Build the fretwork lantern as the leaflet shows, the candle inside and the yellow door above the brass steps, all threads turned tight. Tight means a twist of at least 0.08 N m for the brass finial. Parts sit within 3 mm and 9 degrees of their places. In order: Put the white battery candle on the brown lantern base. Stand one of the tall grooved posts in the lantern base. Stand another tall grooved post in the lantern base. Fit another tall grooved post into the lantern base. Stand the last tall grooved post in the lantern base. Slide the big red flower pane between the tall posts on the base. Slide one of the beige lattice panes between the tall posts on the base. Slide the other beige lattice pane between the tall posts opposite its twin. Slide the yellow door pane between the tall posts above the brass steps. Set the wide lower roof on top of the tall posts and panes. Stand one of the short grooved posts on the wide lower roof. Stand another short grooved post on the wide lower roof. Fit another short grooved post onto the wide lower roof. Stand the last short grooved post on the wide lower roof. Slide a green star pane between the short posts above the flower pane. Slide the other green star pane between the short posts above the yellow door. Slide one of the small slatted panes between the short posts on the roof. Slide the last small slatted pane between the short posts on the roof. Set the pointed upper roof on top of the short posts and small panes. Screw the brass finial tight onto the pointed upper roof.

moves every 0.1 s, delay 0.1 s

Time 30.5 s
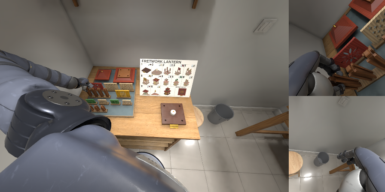C555 R628557290500600500557500582096t515488623i521606624m504606625r487607622l472604602e611496190 L390660377480598500499500400013t516467624i523438625m506439625r490460560l479460555e387544314 E535556

L501456499t501483494i499509497m500509496r500499497l500500498
L503449498t501485495i499508497m499508496l500499498
L505446497t501486496i499507498m499507497
L508446497t501487496r499499499l500499499
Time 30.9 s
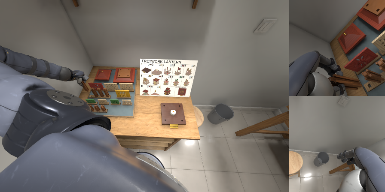C555 R628557290500600500557500582096t515488623i521606624m504606625r487607622l472604602e611496190 L391640376480598500499500400014t516467624i524438625m506439625r491459557l479460552e385531307 E535556

L512447496i499506498l500499499
L518450494t501487496r499499499
L527457491t501488496m500506497r500498499
L535467488
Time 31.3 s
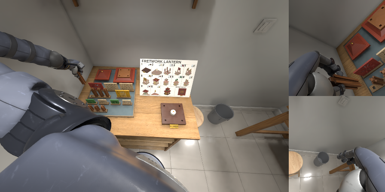C555 R628557290500600500557500582096t515488623i521606624m504606625r487607622l472604602e611496190 L397618374480598500499500400014t516468624i524438625m506439625r490458556l478459551e390511301 E535556

L542485485t501486495
L547501484500500499500t501484495i499507498m500507497
L549512484t501483495i499508498m500508497
L550516485t501482494
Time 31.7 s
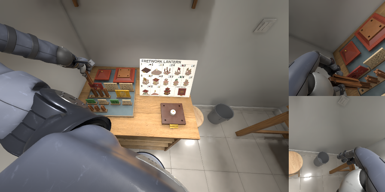C555 R628557290500600500557500582096t515488623i521606624m504606625r487607622l472604602e611496190 L416613368480598500499500400014t516467624i524438625m507439625r490457556l478459551e392505299 E535556

L550517486i498509497
L551517487t501485495i498508497
L551517487t502486496
L551517487i499507498m499508497
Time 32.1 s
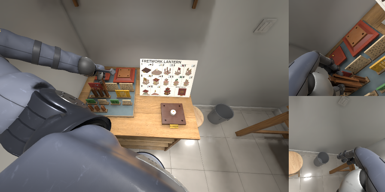C555 R628557290500600500557500582096t515488623i521606624m504606625r487607622l472604602e611496190 L438620361480598500499500400014t515467624i523438625m507438625r490457556l478459551e389520308 E535556

L551517489t502486496
L551517490m499507497
L551517490t501487496
L552517491
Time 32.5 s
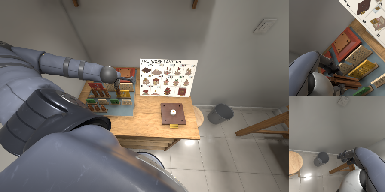C555 R628557290500600500557500582096t515488623i521606624m504606625r487607622l472604602e611496190 L460628356480598500499500400014t516468624i523438625m506439625r490457556l478459551e392549321 E535556

L553517492i499507498m500506498
L553517492t500488496
L553517493
L552517494
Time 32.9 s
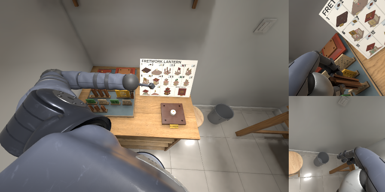C555 R628557290500600500557500582096t515488623i521606624m504606625r487607622l472604602e611496190 L482635353480598500499500400014t516468624i523438625m506439625r490457556l478459551e408582327 E535556

L552517496
L553516497e554529505
L553516498e553522503
L553516499e552518500
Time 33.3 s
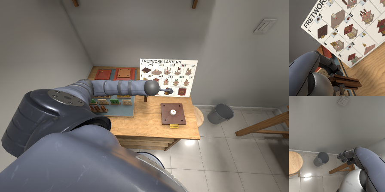C555 R628557290500600500557500582096t515488623i521606624m504606625r487607622l472604602e611496190 L505642352480598500499500400014t515468624i523438625m507439625r490457556l478459551e431599330 E535556

L552517500e551515498
L552517501e550511497
L549518502
L543519502
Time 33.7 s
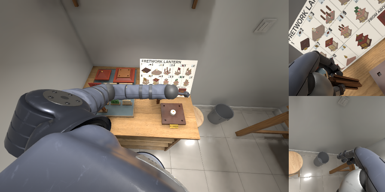C555 R628557290500600500557500582096t515488623i521606624m504606625r487607622l472604602e611496190 L527650352480598500499499400014t515468624i523438625m507439625r490457556l478459551e453606329 E535556

L529520501
L515518501
L505511501
hold
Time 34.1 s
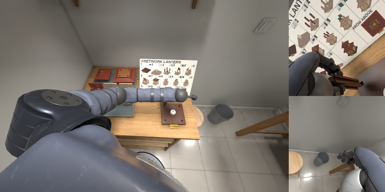C555 R628557290500600500557500582096t515488623i521606624m504606625r487607622l472604602e611496190 L538658353480598500499500400014t515468624i523438625m507439625r490457556l478459551e466608326 E535556

hold
hold
L500502501501503500500
L501504501502505500500
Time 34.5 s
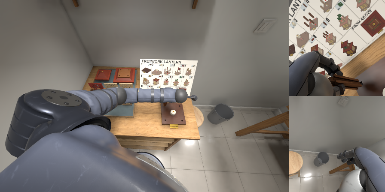C555 R628557290500600500557500582096t515488623i521606624m504606625r487607622l472604602e611496190 L539658353480598500498500400014t515468624i523438625m507439625r490457556l478459551e467608326 E535556

L500507501
L499509501501501500500
L499511500
L500510500
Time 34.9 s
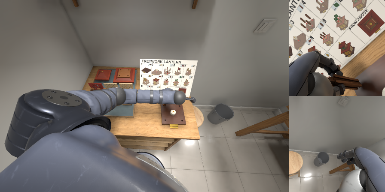C555 R628557290500600500557500582096t515488623i521606624m504606625r487607622l472604602e611496190 L539661354480598503494502400014t515468624i523438625m507439625r490457556l478459551e466609325 E535556

L500507500
hold
Lt502488496i500506498m499507497
hold
Lt501490497i500505498m500506497
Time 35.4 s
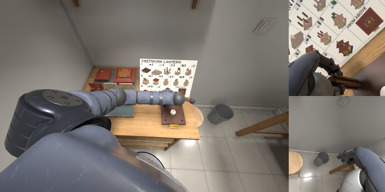C555 R628557290500600500557500582096t515488623i521606624m504606625r487607622l472604602e611496190 L539664354480598503494502400014t515468624i524438625m506439625r490457556l478459551e466610325 E535556

Lt500496499i499502499m500502499
Lt500501500i499499500m500499500
Lt500502500i499498500m500498500
Lt500503500i500497500m500497500
L500500500t500504500i500496500m500496500
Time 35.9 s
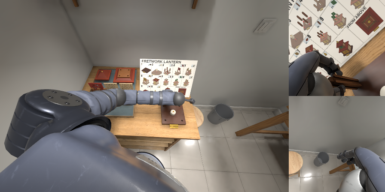C555 R628557290500600500557500582096t515488623i521606624m504606625r487607622l472604602e611496190 L539664354480598503494502400018t515470624i523436625m506437625r490457556l478459551e466610325 E535556

Lt500505500i500495500m500494500r500502504l500500503
Lr500501503l500501503
Li501498500r500502506l501502505
Lr500501504l500501503
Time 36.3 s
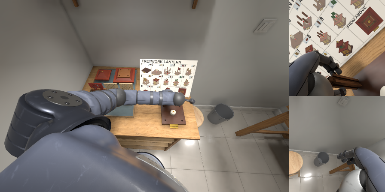C555 R628557290500600500557500582096t515488623i521606624m504606625r487607622l472604602e611496190 L539664353480598503494502400029t515475624i523431625m506431625r490458559l478459554e466610324 E535556

L500498500r500500504
L500489500r500500502l500500502
L500478500r500500502e499493508
L500470500r500500502e500490510
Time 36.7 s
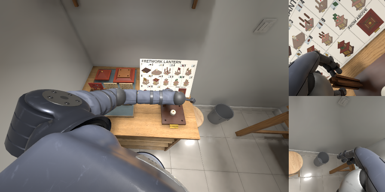C555 R628557290500600500557500582096t515488623i521606624m504606625r487607622l472604602e611496190 L539661353480598503494502400029t515475624i524431625m506430625r490459564l478460557e466609325 E535556

L497468501t500504500i500497500m500497500r500500502l500500502
L488472503r500501501
L476478504r500501501
L461487506499500499500l501501501
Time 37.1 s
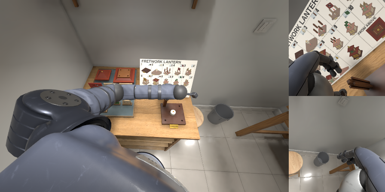C555 R628558290500600500557500582096t515488623i521606624m504606625r487607622l472604602e611496190 L535648354480598503494502400035t515478624i524428625m506428625r490459566l478460559e463606329 E535556

L450494508499499498500
L444498509499499497500e442489503
L444499509e440484501
L444500509500500498500e441480497
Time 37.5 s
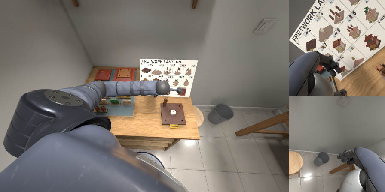C555 R628557290500600500557500582096t515488623i521606624m504606625r487607622l472604602e611496190 L514645357484599502495501400036t515479624i524428625m506427625r490460566l479461560e443603331 E535556

L445500509500499498500e442475494
L445499510500499498500
L445500509499499498500
L444500509499499498500
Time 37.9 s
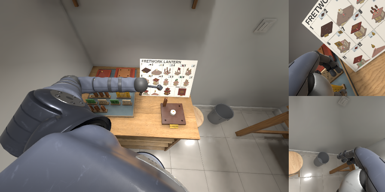C555 R628557290500600500557500582096t515488623i521606624m504606625r487607622l472604602e611496190 L491645361487599502495502400036t515479624i524428625m506427625r490460566l479461560e418592328 E535556

L444500509500499497500
L445500509
L445499509499500498500
L445499509499500498500
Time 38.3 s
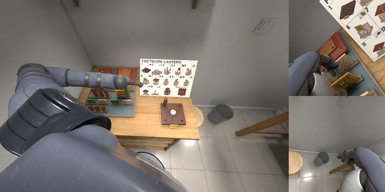C555 R628557290500600500557500582096t515488623i521606624m504606625r487607622l472604602e611496190 L467645365490600502496501400036t515479624i524428625m506427625r490460566l479461560e398572323 E535556

L445499510500499498500
L444500509500499497500
L444500509
L445500509499499498500
